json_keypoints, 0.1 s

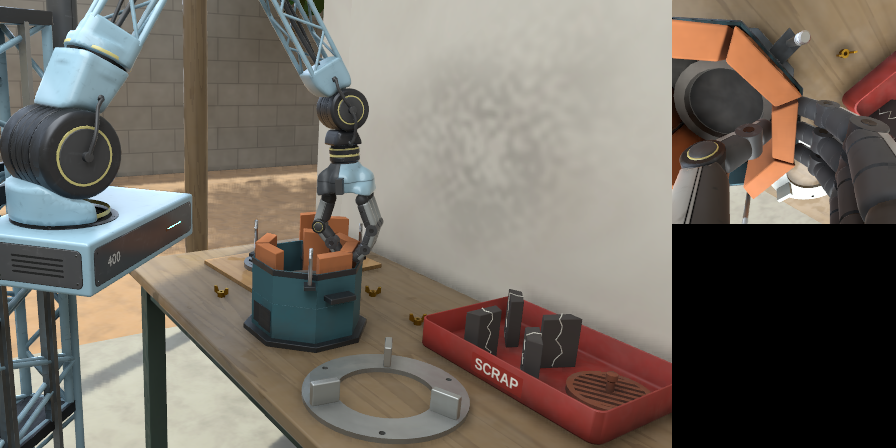R 456 359 183, 11 -2 -99, 99 -2 11, 20, tips 0 -23 176, 30 19 178, 0 20 178, -30 21 178. Base. Camera 679 -915 576, -19 95 -26, 98 21 5
{"arm": {"points": [443.8, 361.1, 302.0, 436.5, 359.6, 180.5, 476.3, 358.8, 184.8], "thumb": [0.0, -23.3, 175.6], "index": [30.3, 19.4, 177.9], "middle": [0.0, 20.1, 177.9], "ring": [-30.3, 20.9, 177.8]}, "base": [0.0, 0.0, 0.000]}

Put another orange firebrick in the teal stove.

{"arm": {"points": [443.6, 361.0, 302.8, 435.1, 359.3, 181.3, 477.3, 358.5, 185.7], "thumb": [0.0, -24.6, 175.4], "index": [30.3, 21.0, 177.7], "middle": [0.0, 21.7, 177.7], "ring": [-30.3, 22.4, 177.6]}}
